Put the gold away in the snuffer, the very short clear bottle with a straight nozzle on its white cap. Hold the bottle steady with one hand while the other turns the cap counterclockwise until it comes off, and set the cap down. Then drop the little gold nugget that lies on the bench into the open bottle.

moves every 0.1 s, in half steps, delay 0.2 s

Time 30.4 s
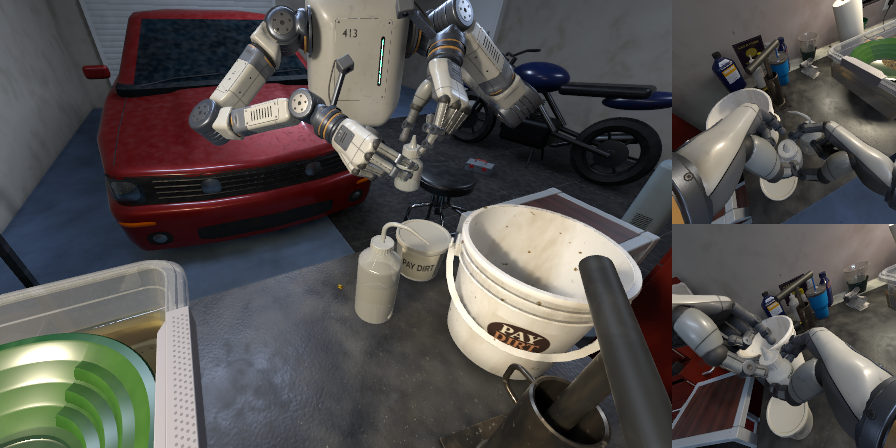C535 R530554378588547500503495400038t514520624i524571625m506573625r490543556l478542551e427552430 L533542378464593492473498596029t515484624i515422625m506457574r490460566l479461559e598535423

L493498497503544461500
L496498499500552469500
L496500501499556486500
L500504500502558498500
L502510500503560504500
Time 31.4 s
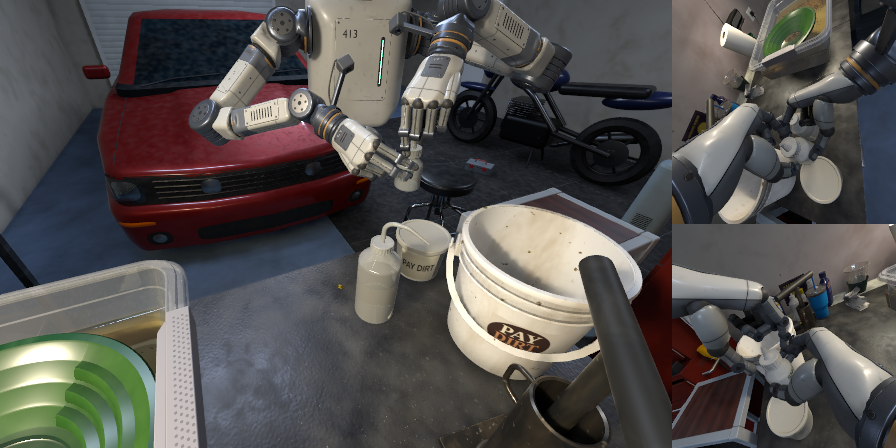C535 R530554378588547500503495400038t514519624i524571625m506573625r490543556l478542551e427552430 L532544378504600503557495582029t515484624i515423625m506457574r490460566l479461559e603519421

hold
L500500500502500502500t500497500i500503500
L500500500503500504500t500495500i500504500
Li500504500
Lt500496500i500504500
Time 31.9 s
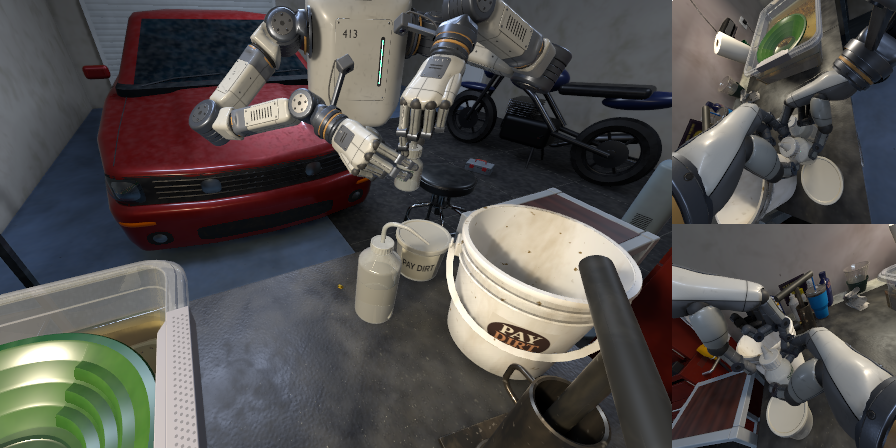C535 R530554378588547500503495400038t516519624i524571625m506572625r490543556l478542551e427552430 L532544378503600504561495579028t515483624i515423625m506457574r490460566l479461559e603519421

Lt500496500i500504500
Li500504500
Lt500496500i500504500
L500500500500498500500t500496500i500504500
L500500500500486500500t500501500i500504500
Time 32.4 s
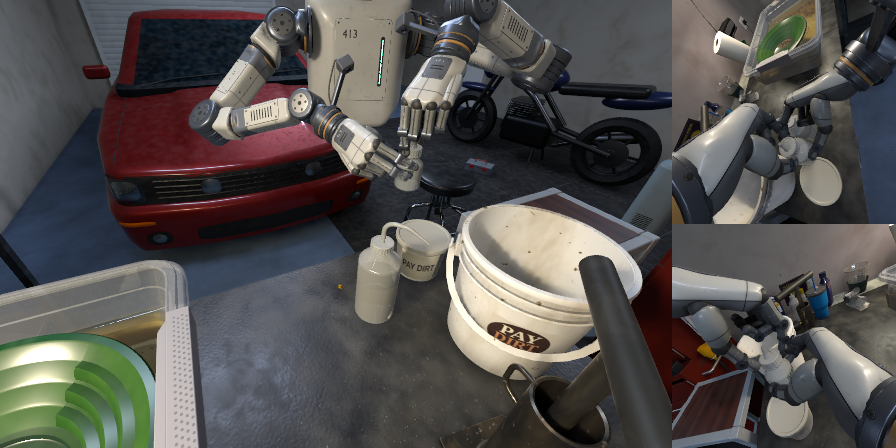C535 R530554378588547500503494400038t516519624i524571625m506572625r490543556l478542551e427552430 L532544378502600504561495579019t515477624i515429625m506457574r490460566l479461559e604520422

L498500500500472498500t500496499i500504499m500500499
L498500500500454498500t501490498i501509498m500500497r500500497l500499498
L500500500499438496500t502484496i502513496l501500497
L500498500497430496500m500500497r500500497
L500498500497428496500i501514497m500500497r500500497l501499498
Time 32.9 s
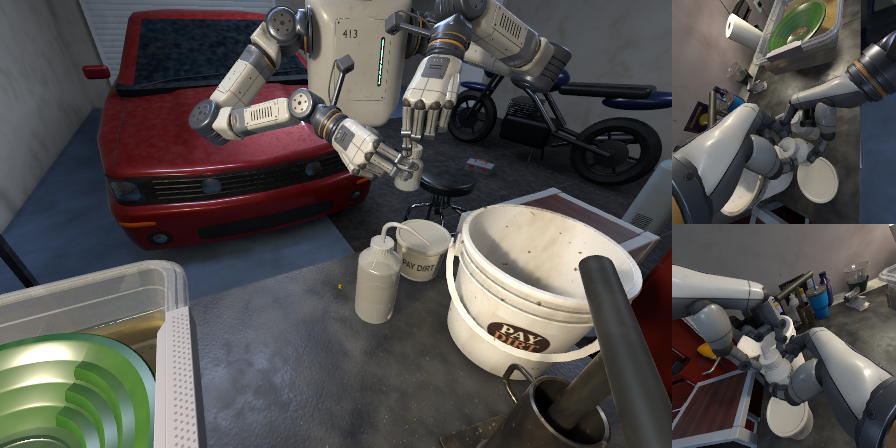C535 R530554378588547500503495400038t516519624i524571625m506572625r490543556l478542551e427552430 L532544378502600505543495590017t514476624i515432625m506457573r490460565l479461559e602519420

L500500500499428496500m500500497r500500497l501500498e460460469
L500500500499428496500m500500497l500500498e460436471
L500498500499428496500i502514496m500500497r500500497l500500498e452436474
L500500500499430496500e451440479
L500500500497430496500m500500497r500499497l500499498e448442483
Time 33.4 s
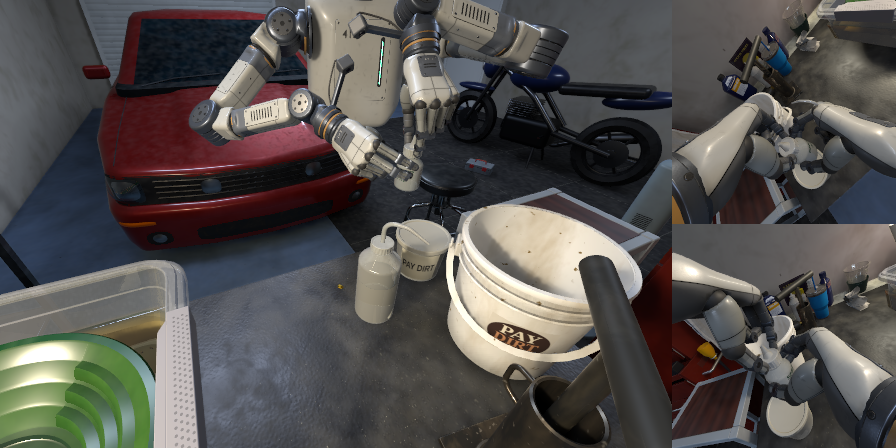C535 R530554378588547500503495400038t516519624i524571625m506572625r490543556l478542551e427552430 L532544378502600505478496597015t515474624i515432626m506457568r490460561l479461555e591510412

L500500500497428496500e445444488
L500498500498428498500e444446492
Rt501522495 L500498500498428498500t502491498i501509498m500499498r499499498l500499499e442448496
L500498500500428498500t502495499i500506499r499499499e445454500
L500498500499428496500m500499500r499498500e447466502
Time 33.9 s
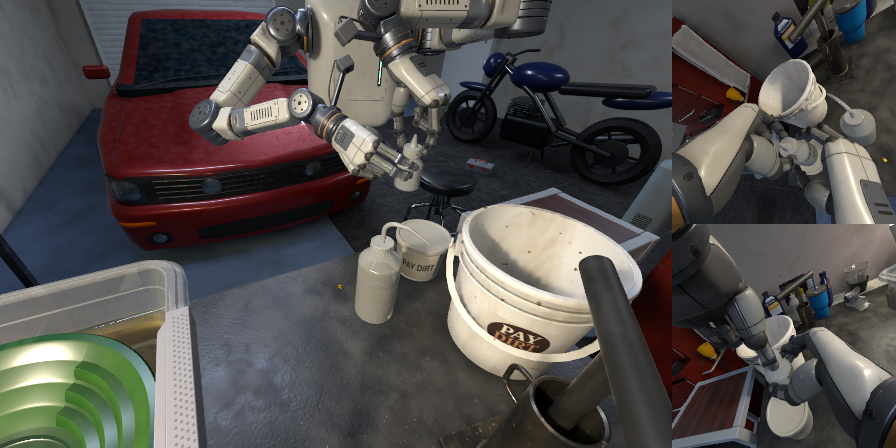C535 R530554378588547500503494400038t516519624i524571625m506572625r490543556l478542551e427552430 L532544378502600504422499562015t515474624i516432625m506457565r490459557l479460552e577494408

L500500500497430496500t501494499r500499501l500500501e449476501
L500500500497430496500t501493499e452478503
L500498500498430498500e456482504
L500498500498430498500t501492499e458488504
L500500500500430498500i501507498r500500499e460494503
